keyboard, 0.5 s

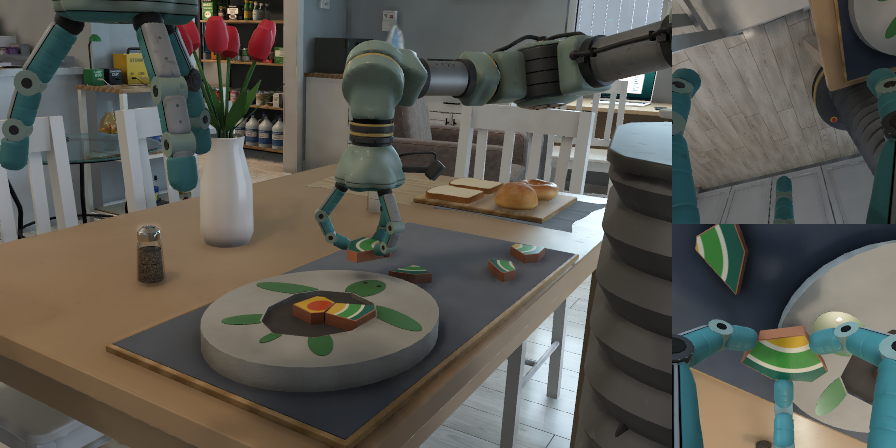R 51 285 923, 0 100 0, -49 0 -87, 47, tips 0 -33 137, 27 15 133, -27 16 134. L -143 83 489, 0 100 0, 40 0 92, 142, tips 0 82 147, 71 -41 147, -71 -41 147. Base. Camera 360, 1 26 97, 100 -2 0

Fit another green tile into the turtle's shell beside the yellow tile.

R> a70 f3 s117 q22 x15 L> s1
